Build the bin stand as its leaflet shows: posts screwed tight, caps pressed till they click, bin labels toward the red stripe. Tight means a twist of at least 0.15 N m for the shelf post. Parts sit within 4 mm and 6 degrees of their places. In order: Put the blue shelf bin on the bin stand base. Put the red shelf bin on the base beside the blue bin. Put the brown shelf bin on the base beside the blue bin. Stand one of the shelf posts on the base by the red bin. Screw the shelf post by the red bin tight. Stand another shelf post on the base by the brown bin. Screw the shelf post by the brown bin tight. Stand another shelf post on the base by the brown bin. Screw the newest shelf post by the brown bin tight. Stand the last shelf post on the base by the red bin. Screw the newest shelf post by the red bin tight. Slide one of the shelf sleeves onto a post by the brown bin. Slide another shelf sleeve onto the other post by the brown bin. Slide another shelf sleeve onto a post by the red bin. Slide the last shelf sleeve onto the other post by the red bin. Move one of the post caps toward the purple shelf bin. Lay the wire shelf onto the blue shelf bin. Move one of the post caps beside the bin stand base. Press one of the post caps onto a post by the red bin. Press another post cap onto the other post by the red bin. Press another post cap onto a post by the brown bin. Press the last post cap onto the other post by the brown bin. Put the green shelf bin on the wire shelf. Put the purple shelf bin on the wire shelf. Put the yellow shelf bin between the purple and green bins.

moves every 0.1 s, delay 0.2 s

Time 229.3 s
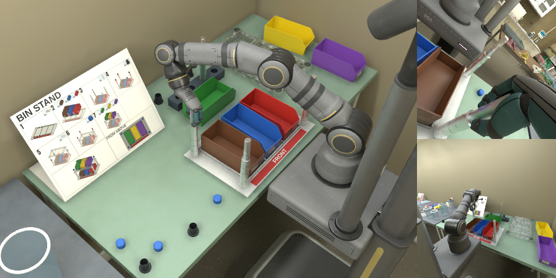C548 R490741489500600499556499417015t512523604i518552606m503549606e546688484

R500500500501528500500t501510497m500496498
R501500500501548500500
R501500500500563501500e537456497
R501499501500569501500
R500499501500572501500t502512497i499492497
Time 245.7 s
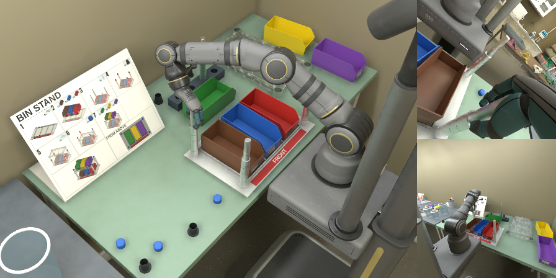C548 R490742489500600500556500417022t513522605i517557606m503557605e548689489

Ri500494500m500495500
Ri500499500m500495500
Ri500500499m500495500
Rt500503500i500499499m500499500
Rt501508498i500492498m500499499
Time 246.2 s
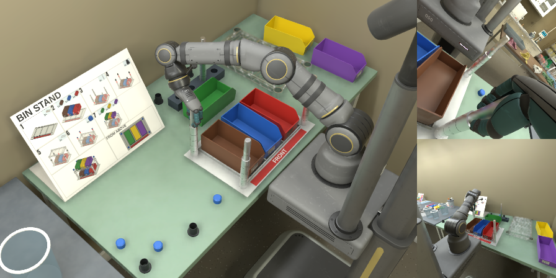C548 R491742489500600500556500417015t513522605i518550606m503550606e548689489

R500499501500501500500t501512497i500489497m500498498
R500499501500516500500m500496498
R499499501500537500500
R499499501500556501500
R499499501500567501500t501512497i498490497m501496498
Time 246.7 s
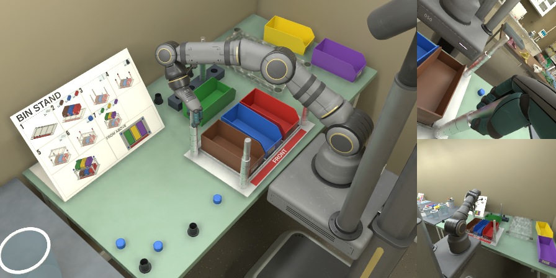C548 R490742489500600500554500416012t513524605i519549606m503549605e549689489

R500499501500571500500t502513496i498489496m501495498
R500499501500573500500t502514496i498488496
R500499501500574500500
R500499502500574501500m500496498
R501499502500573501500
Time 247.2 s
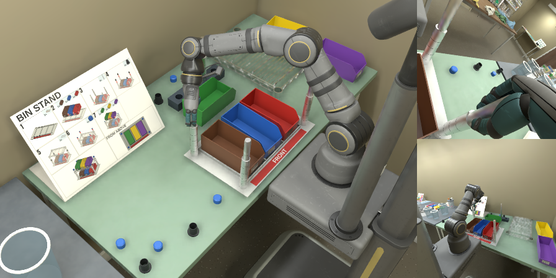C548 R490742488500600501475501403012t512524605i518549606m504548605e564673489

R501499503500572501500
R501499502500567501500
R501500503500560501500
R502500502500554501500e512490466
R502500502500549501500
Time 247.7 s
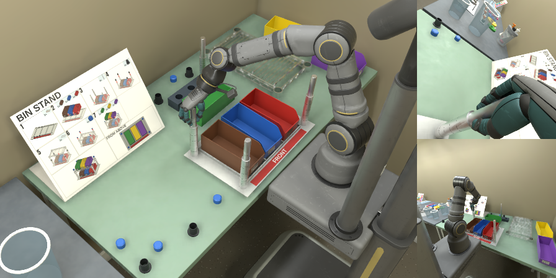C548 R490742489501600500406501466012t511524605i518549606m503548605e578660475

R501499501500545501500
R501499501500542500500e499499477
R501500501501543500500
R501499501501549500500e488503474
R501499502502556500500t505512496m501494497
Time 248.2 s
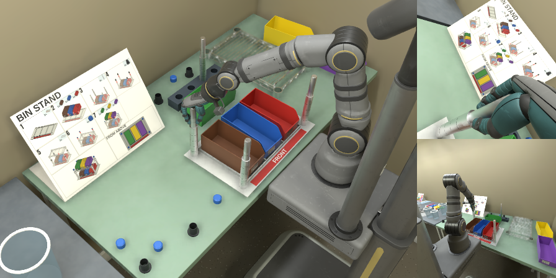C548 R490742489500600499405501532011t511526604i518550606m503549605e582657464

R501499502503563500500
R501499502503568499500
R501498501503571499500
R501498501502573499500
R501499500502573499500
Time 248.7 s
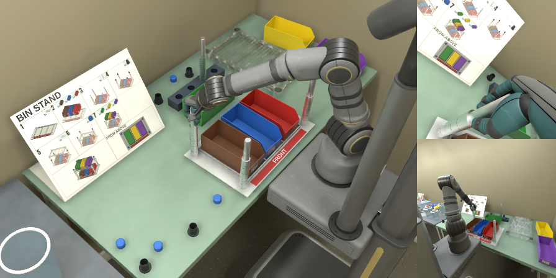C548 R490742489500600498452502588012t513525604i518550606m504549605e574660454

R501499499501573499500t502514496m500496499
R501499499501572499500
R501499499500572499500
R501499499500572499500
R501499499500569499500
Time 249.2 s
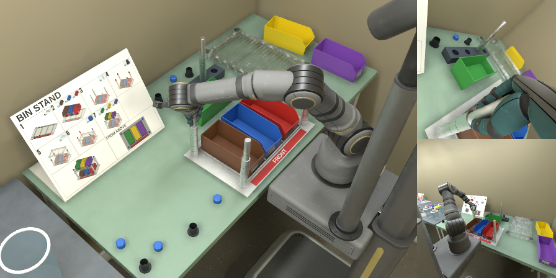C548 R490742489499600500546500589012t513524604i518549606m504548605e554673447

R500499499500552499500
hold
hold
R500499500499504500500
hold
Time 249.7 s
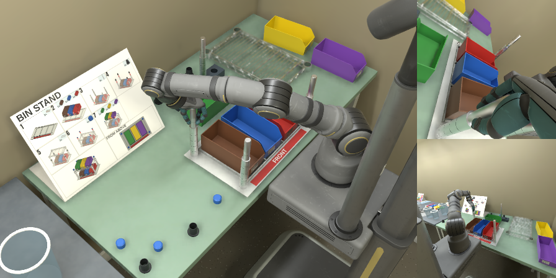C548 R490742489500600501596500527012t512525604i518549606m504549605e540688456

hold
R500499500500494500500t503511497i499490496m500496498
R500500500500487500500t501504499i500496499m500499499
R500500500500475500500t500499500i500501500m500501500
R500499500500464500500i500501500
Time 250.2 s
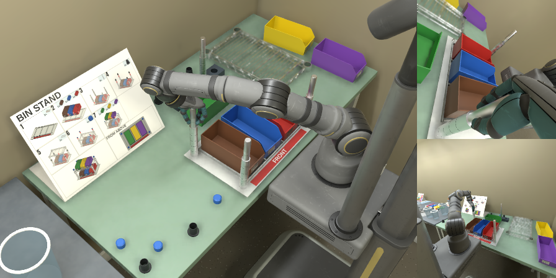C548 R490742489500600500597500524012t513525604i518550606m503548605e540689456

R500499501500450500500t499498500i500502500m500502500
R500499501500439500500t499498500i500502500m500503500
R500499501500431499500t500495500i500505499m500507500
R500499500500427499500i499507499m500509500
R500499500501425499500t500498500i500506499m500506500
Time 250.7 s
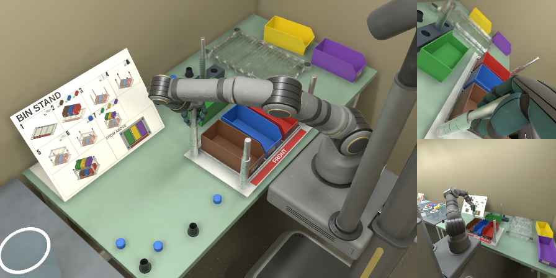C548 R490742489499600500575500566017t513523604i518553607m503551605e547680449

R500500500500425500500t500501500i500503500
R500500499500425500500
R500500499500425500500t500501500i500499500
R501500498500427500500
R501500498500430500500
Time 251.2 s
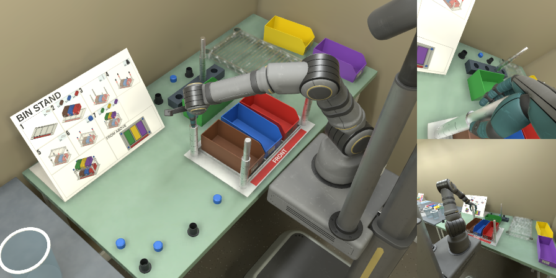C548 R490742490500600500488500599026t513520605i518559606m503559605e566664450

R501499499500437501500
R500498501501445501500
R500498503501452502500e512498523
R500498503501456501500
R500498503501455501500e502502526
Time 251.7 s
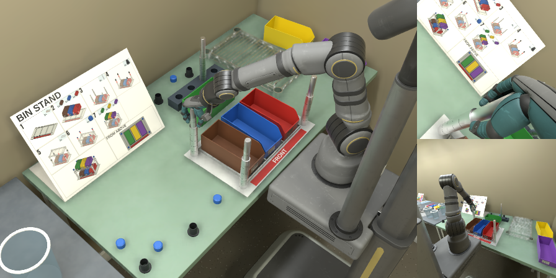C548 R490743488502600499415502553025t513520604i518558606m503559605e580658460

R499497502500453502500
R498497501499450502500
R498497500498443502500
R498497500498435501500e479517542
R499498501498429501500
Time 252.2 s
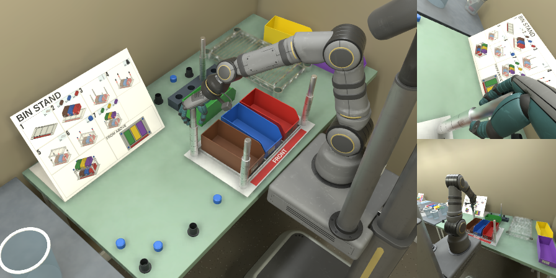C548 R491743489502600501400502495025t513520604i518558606m503559605e580658469

R499498501498427501500
R500499502499426501500
R501499502499426501500
R502500502499426500500
R502500502499427499500
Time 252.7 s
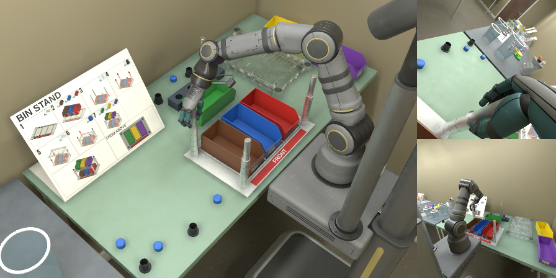C548 R490742488500600501442501418025t513520604i518558606m503559605e570667484

R501501502500427499500
R501501502500434499500
R501501501500454499500
R501500501500475499500
R502500501500490499500
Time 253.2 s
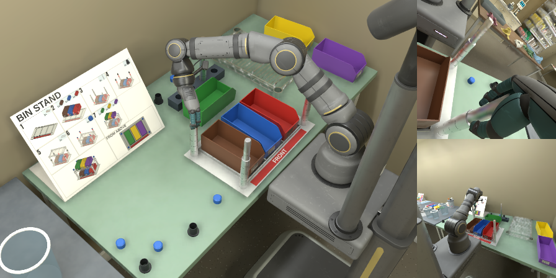C548 R490742489499600500536501407025t513520604i518558606m503559605e553685491

hold
hold
hold
Rt500504500i500495500m500496500
Rt500505500i500494500m500495500
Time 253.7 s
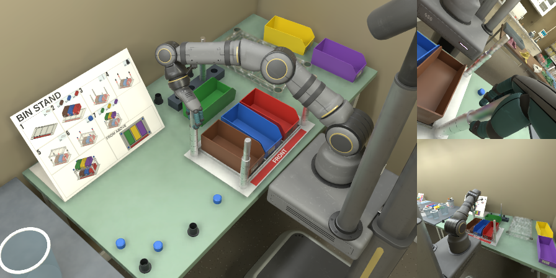C548 R490742489500600500555500417025t513520604i518558606m503559605e548689489

Rt500505500i500494500m500495500
Rt500504500i500494500m500495500
Rt500499500i500494500m500495500
R500499500i500498500m500495500
Ri500499499m500494500
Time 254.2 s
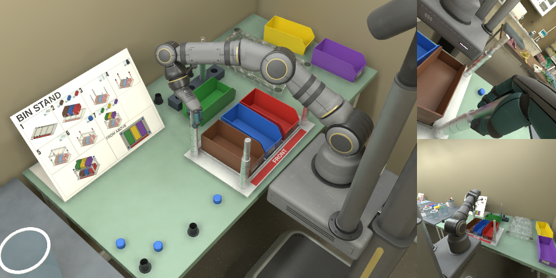C548 R490742489500600500555500417015t513524605i518552606m503552605e548689489

Rm500494500
Rt500504499i500495499m500499499
Rt500508498i499492498m500498498
Rt501511497i499490497m500498497
hold
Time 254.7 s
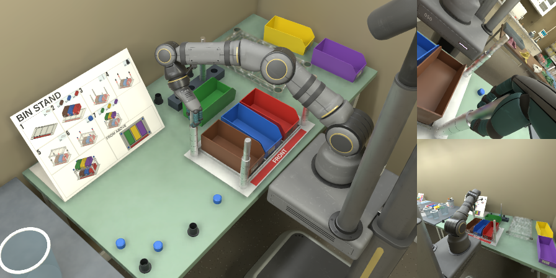C548 R490742489500600500555500417014t513523605i518551606m503548606e548689489

R500499501500506500500i499490497m501497499
R500499501500525500500t501510498
R500499501500546501500
R500500501500562501500t501512497i499489496m500496498
R500500501500570501500t501513496i499488496
R500499501500573500500
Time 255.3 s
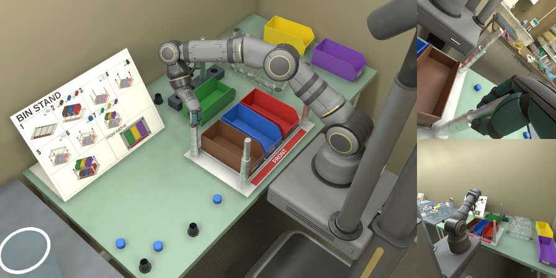C548 R490742489500600500539500408012t513525604i518550606m504548605e552686491

R500499502499573500500t502514496
R500499502499573500500m500497499
R501500502499573501500
R501500502500573501500
R501500502500571501500
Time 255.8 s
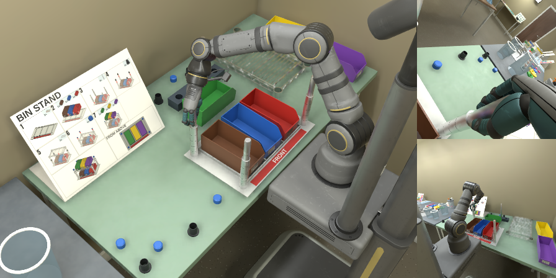C548 R490742488500600501448501415012t512524604i518549606m503548605e570668487

R501500502500564500500
R502500502500557500500
R502500502501551500500e509492466
R501500501501546501500t505513496i499488495
R501500500501543501500
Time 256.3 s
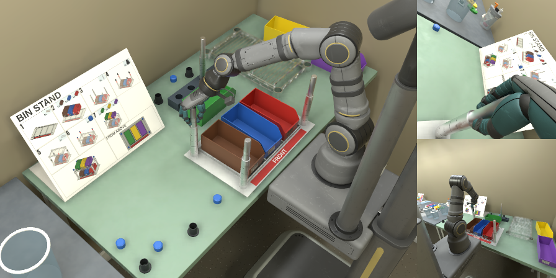C548 R490742489501600500401501490011t511525604i518550606m503549605e580659471

R501500500500542501500e497499477
R500500500500546500500
R500499501501552500500
R500499501502560500500
R500499502503566500500e467513471
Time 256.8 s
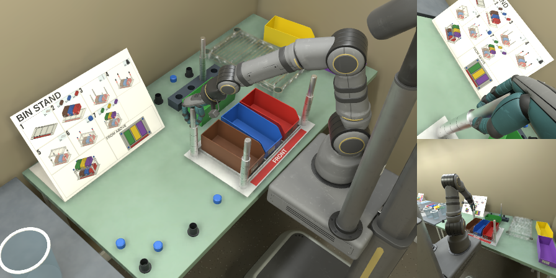C548 R490742489501600498412501548011t512526604i518551606m503549606e581658461

R500499501503570500500
R500498501503572499500
R500499500503572499500
R501499500502572499500
R501499500501572499500
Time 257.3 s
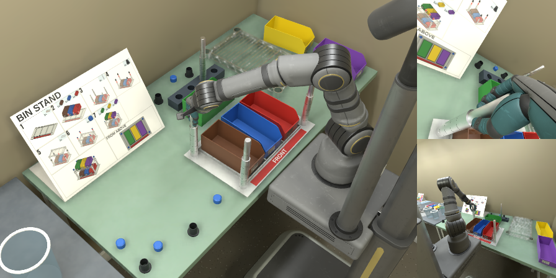C548 R490742489499600498479502598011t513525604i518550606m503548605e569662452

R501499500501573499500
R500499500500573499500
R500499499500572499500
R500499500500562499500
R500499500500541499500
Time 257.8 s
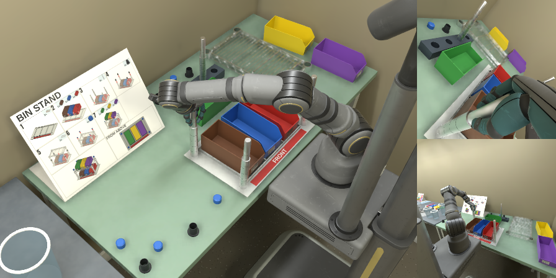C548 R490742489499600500569501572011t512525604i518550606m503548605e549678449

R500499500499521499500
R500499500499508499500
hold
Ri499487495m501498499
hold
